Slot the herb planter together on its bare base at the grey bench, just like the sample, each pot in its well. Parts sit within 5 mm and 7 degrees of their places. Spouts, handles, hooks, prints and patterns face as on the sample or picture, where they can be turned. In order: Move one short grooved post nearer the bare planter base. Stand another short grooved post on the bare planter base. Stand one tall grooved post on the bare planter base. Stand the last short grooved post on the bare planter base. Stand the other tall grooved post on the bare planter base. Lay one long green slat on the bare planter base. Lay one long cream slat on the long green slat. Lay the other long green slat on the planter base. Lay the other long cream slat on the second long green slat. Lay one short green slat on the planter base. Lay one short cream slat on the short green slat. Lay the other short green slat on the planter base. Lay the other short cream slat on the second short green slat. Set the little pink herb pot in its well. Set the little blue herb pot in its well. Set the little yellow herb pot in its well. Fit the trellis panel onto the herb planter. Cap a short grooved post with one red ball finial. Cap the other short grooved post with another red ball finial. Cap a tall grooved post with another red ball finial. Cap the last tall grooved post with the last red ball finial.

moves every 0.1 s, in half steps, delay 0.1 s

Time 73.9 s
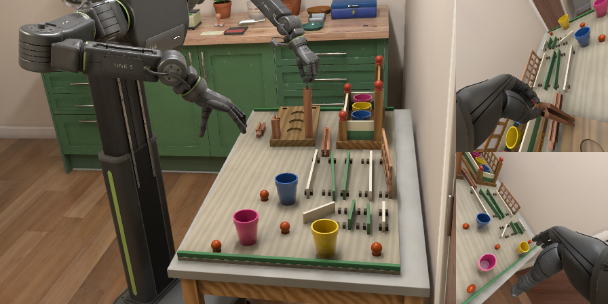C524 R485626572500600500599500516080t513490603i518589604m503590605r489590602l476588586e390564564 L554654733500600500444500583007t513470604i520451605m505451605r492466555l482467550e499567796

hold
hold
L510498522497496503500t500506500i500494500m500495500
L525496548494490507500t500512500i500489500m500489500
L540496581490484511500t500514500i500487500m500487500
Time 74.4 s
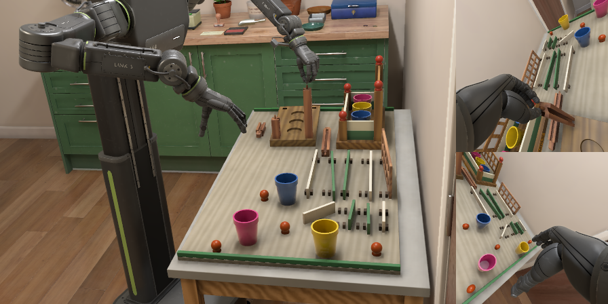C524 R485626572500600500599500516080t513490603i518589604m503590605r489590602l476588586e390563564 L554654734499600500443500582009t513471604i520450605m505450605r492466555l482467550e498567796

L547496606489480514500m500490500
L544492623485476516500
L532492631485474516500
L509494633483474515500
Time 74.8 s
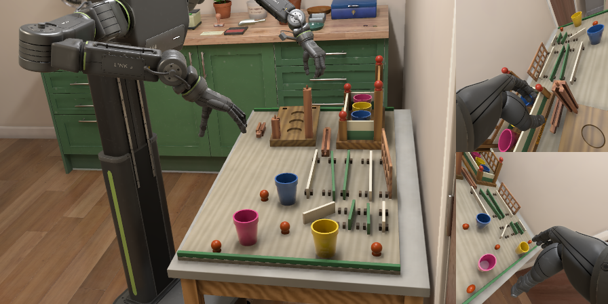C524 R485626572500600500599500516080t513490603i518589604m503590605r489590602l476588586e390563564 L562653751491599493434499575035t513484604i520437605m505437605r492466555l482467550e497567797

L484500631483476515500
L455510622482474513500
L431524607482474513500
L411542583482474513500
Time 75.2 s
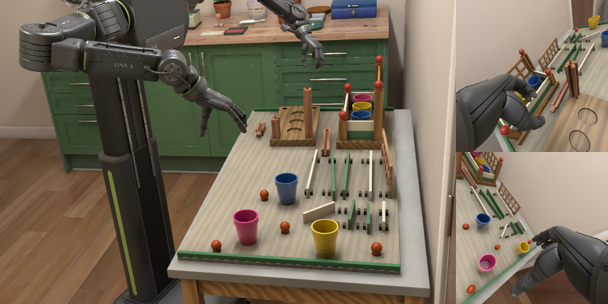C524 R485626572500600500599500516080t513490603i518589604m503590605r489590602l476588586e390563564 L561653774484597480423500564036t513485604i520437605m505436605r492466555l482467550e494565798

L400556560482474513500
L394570534482474513500
L396580513482476513500
L398586494481476511500
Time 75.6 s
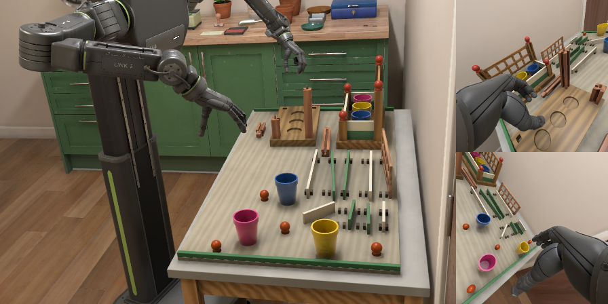C524 R485626572500600500599500516080t513490603i518589604m503590605r489590602l476588586e390563564 L544663786481592466414501551036t513485604i520437605m505436605r492466555l482467550e491566800

L404592483481476511500
L410596473482476508500
L417598468482476508500e550586459
L423600463481476507500e531604462
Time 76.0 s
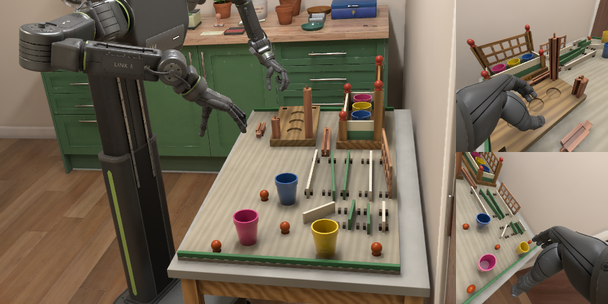C524 R485626572500600500599500516080t513490603i518589604m503590605r489590602l476588586e390563564 L525681782481585450407501536036t513485604i520437605m505436605r492466555l482467550e499578795

L423602458481476507500e506614466
L434586462485478505500e492602473
L449564471488484503500
L470536483493490503500
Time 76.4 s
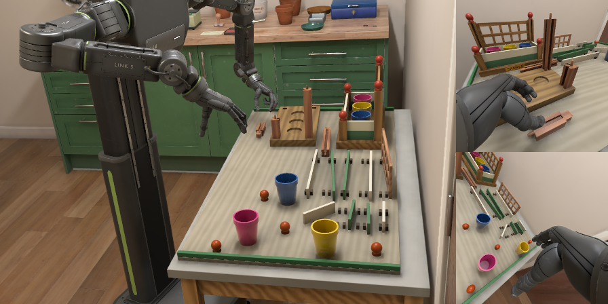C524 R485626572500600500599500516080t513490603i518589604m503590605r489590602l476588586e390563564 L513697775486578439403500523036t513485604i520437605m505436605r492466555l482467550e499596789

hold
L497504499500498500500
hold
hold
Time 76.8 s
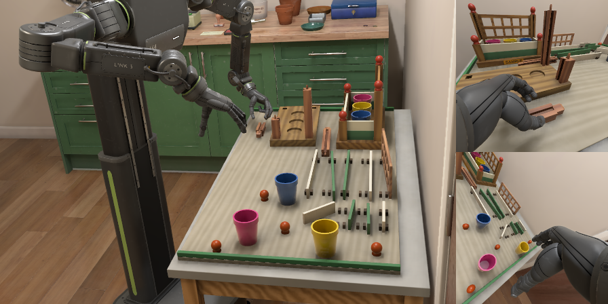C524 R485626572500600500599500516080t513490603i518589604m503590605r489590602l476588586e390563564 L511701773487576437402500520036t513485604i520437605m505436605r492466555l482467550e499599788

L500512500
L500528500502502499500e490528492
L500542500
L498546501
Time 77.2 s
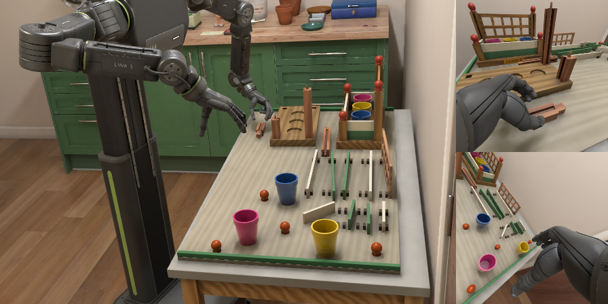C524 R485626572500600500599500516080t513490603i518589604m503590605r489590602l476588586e390563564 L511704773487577437402500521036t513485604i520437605m505436605r492466555l482467550e497603787

L498542501
L498534501
L498520501
hold
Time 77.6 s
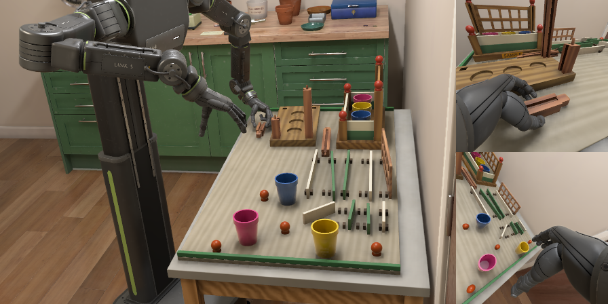C524 R485626572500600500599500516080t513490603i518589604m503590605r489590602l476588586e390563564 L511710774487577437402500521036t513485604i520437605m505436605r492466555l482467550e495610784

hold
hold
Lt501494500i497505500m498506500
Lt501490500i498507501m498508501
Li499507501m499508501
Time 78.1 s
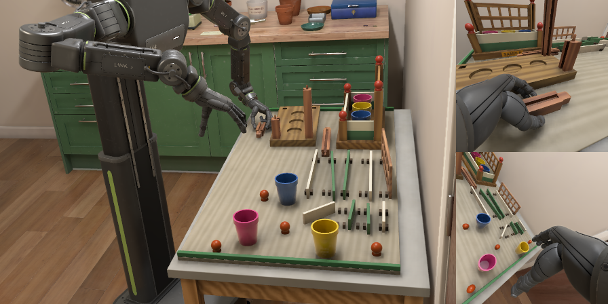C524 R485626572500600500599500516080t513490603i518589604m503590605r489590602l476588586e390563564 L511711774487577438402500521034t513484604i519438605m505437605r492466555l482467550e494611783

Lt501494500i500508500m500509500
Lt501491500i499510499m500510499
Lt501486499i499511499m500510499
Lt501481497i499509498m500512497
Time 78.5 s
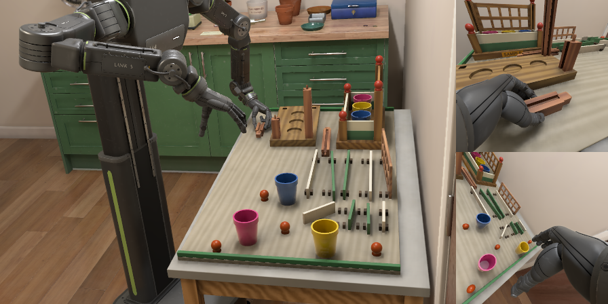C524 R485626572500600500599500516080t513490603i518589604m503590605r489590602l476588586e390563564 L512711774487577438402500521024t514481605i518444607m503444607r492466555l482467550e494611783

Lt501476494m500513496
hold
Lt500477493
hold
hold
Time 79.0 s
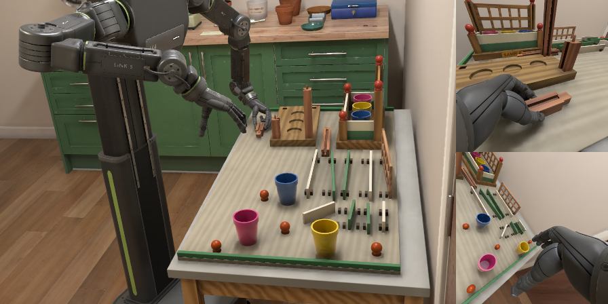C524 R485626572500600500599500516080t513490603i518589604m503590605r489590602l476588586e390563564 L511711774487577438402500521023t514480606i518444607m502445608r492466555l482467550e494611784

L498492501
L498480501
L498462501
L498448501
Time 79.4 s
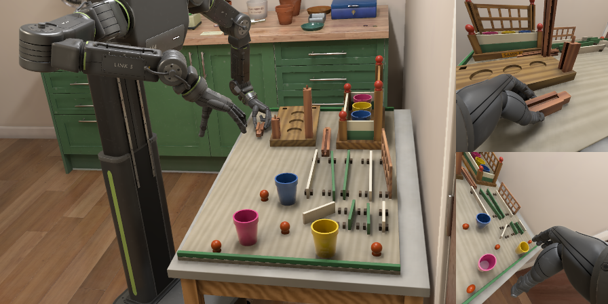C524 R485626572500600500599500516080t513490603i518589604m503590605r489590602l476588586e390563564 L511710774487577438402500521022t514479606i518444607m502445608r492466555l482467550e495609784

L500446500
L497456499
L497474499
L498488501
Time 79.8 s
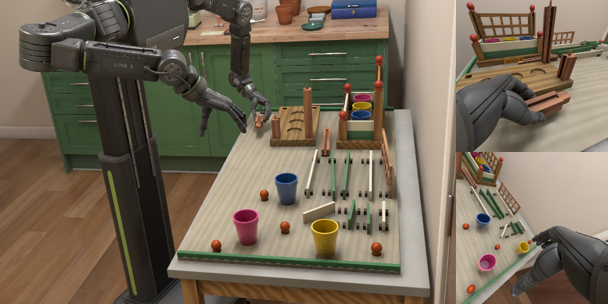C524 R485626572500600500599500516080t513490603i518589604m503590605r489590602l476588586e390563564 L511701773487577438402500521022t514479606i517444607m502445608r492466555l482467550e498598789

hold
hold
hold
L500488500508500498500
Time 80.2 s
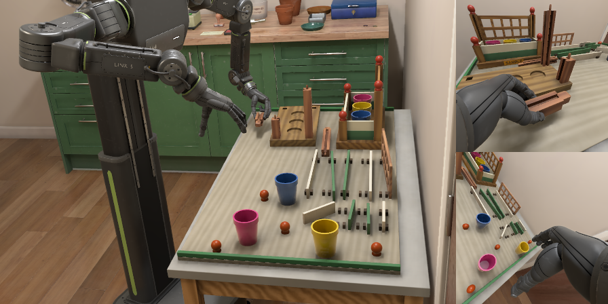C524 R485626572500600500599500516080t513490603i518589604m503590605r489590602l476588586e390563564 L511700774487577438402500521022t514479606i517444607m502445608r492466555l482467550e498598789

L502476504517500499500
L505460506529502495500
L509452509537502494500
L510448513543502493500
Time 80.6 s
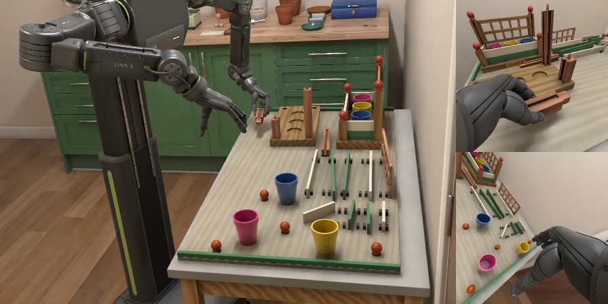C524 R485626572500600500599500516080t513490603i518589604m503590605r489590602l476588586e390563564 L513695775489586450402499521022t514479606i517444607m502445608r492466555l482467550e498586793

L515448517545502492500
L516450521545504492500
L521456526545504492500
L522462529545504492500
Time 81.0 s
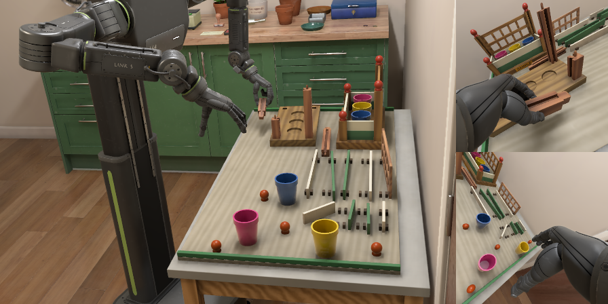C524 R485626572500600500599500516080t513490603i518589604m503590605r489590602l476588586e390563564 L515688779492596473402498522022t514479606i517444607m502445608r492466555l482467550e497574796

L526468532545502492500
L527474534545502492500
L528478536545502492500
L528484538545504492500
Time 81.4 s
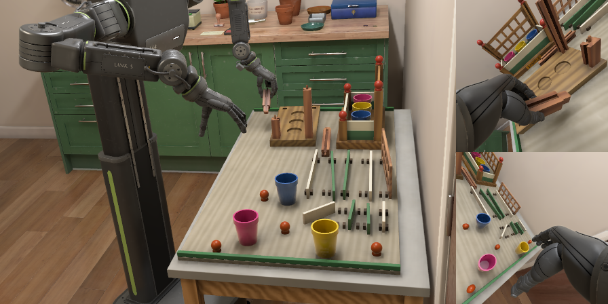C524 R485626572500600500599500516080t513490603i518589604m503590605r489590602l476588586e390563564 L521682785497600501403497522022t514479606i517444607m502445608r492466555l482467550e495565798

L529490539547504492500
L529494539546502490500
L530498541546502490500
L532502540547502492500
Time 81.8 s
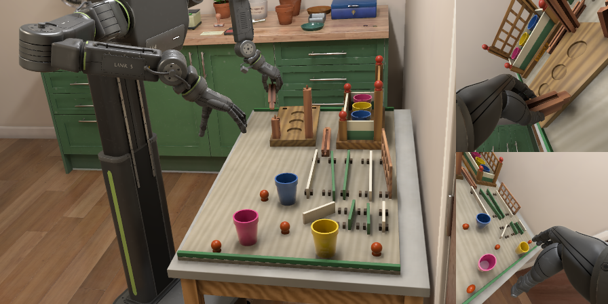C524 R485626572500600500599500516080t513490603i518589604m503590605r489590602l476588586e390563564 L527681794503595531403496523022t514479606i517444607m502445608r492466555l482467550e495564797

L530508541547502492500
L529512539547502492500
L528518538546502490500
L528522536546502490500
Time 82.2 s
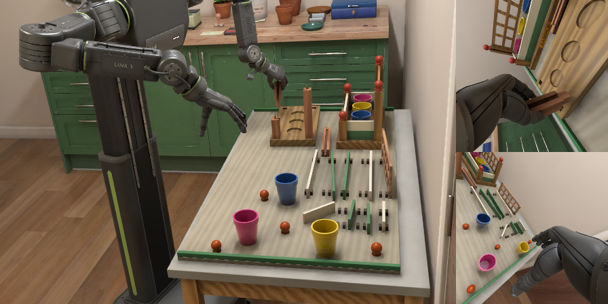C524 R485626572500600500599500516080t513490603i518589604m503590605r489590602l476588586e390563564 L533682801507584554403494523022t514479606i517444607m502445608r492466555l482467550e497569797

L526526532544502491500
L523526525538502491500
L515522517528502494500e500550491
L507512510518502496500
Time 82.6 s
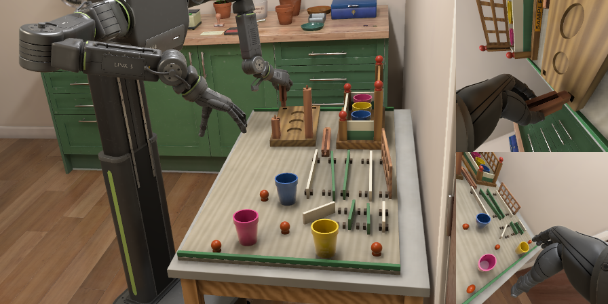C524 R485626572500600500599500516080t513490603i518589604m503590605r489590602l476588586e390563564 L538686807512567573403494522022t514479606i517443607m502445608r492466555l482467550e500579794

hold
L498500501
hold
hold
hold
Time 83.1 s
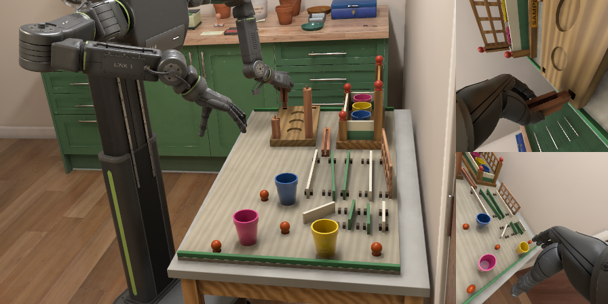C524 R485626572500600500599500516080t513490603i518589604m503590605r489590602l476588586e390564564 L538687808513563576403494522022t514479606i518443607m502445608r492466555l482467550e499584794

hold
L500498500
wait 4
L497504499502500499500
L495508498504502498500
L495512498
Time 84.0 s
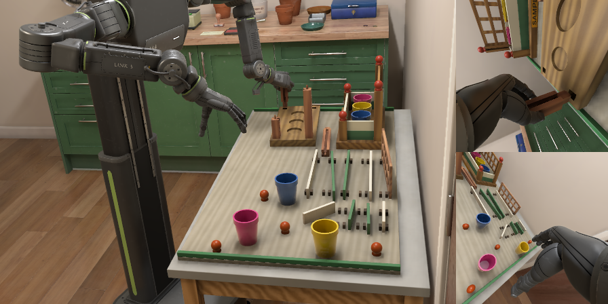C524 R485626572500600500599500516080t513490603i518589604m503590605r489590602l476588586e390564564 L539687808514563577403494522022t514479606i518443607m502445608r492466555l482467550e499584794

L496512500
L497512499503500501500
L497512499
L497512499
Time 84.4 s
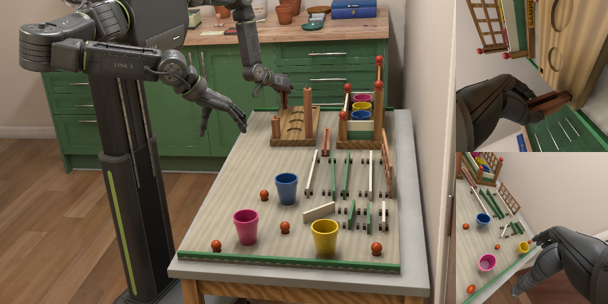C524 R485626572500600500599500516080t513490603i518589604m503590605r489590602l476588586e390564564 L538689808514562577403494523022t514479606i517443607m502445608r492466555l482467550e499587793

L497512499
L497514499
L498516501
L499518503
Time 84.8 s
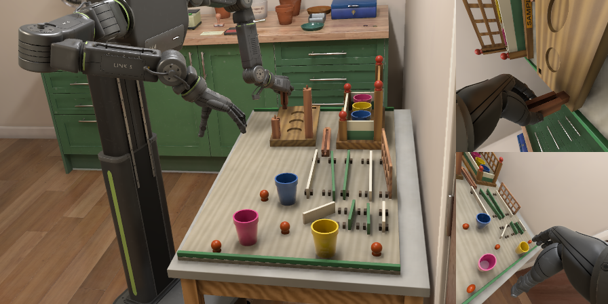C524 R485626572500600500599500516080t513490603i518589604m503590605r489590602l476588586e390563564 L538691808514561578403493523023t511479606i517443607m501445608r492466555l482467550e499589792

L497518503
L496518502t502494498
L496518502t504490497
L497520503498500501500t506485494
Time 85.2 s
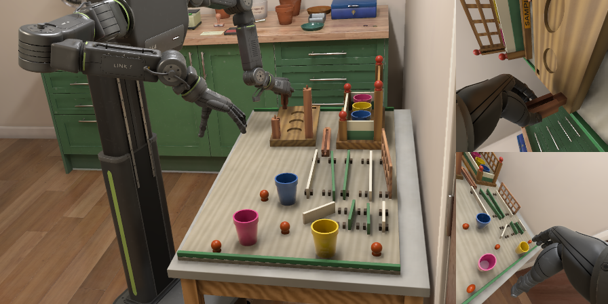C524 R485626572500600500599500516080t513490603i518589604m503590605r489590602l476588586e390564564 L538693808514561578403494523022t509480605i517443607m502447607r492466555l482467550e499591792

L496518502t507478493
L496516502t508472490m501508497
L496514502t508468489
L499500503500500500500
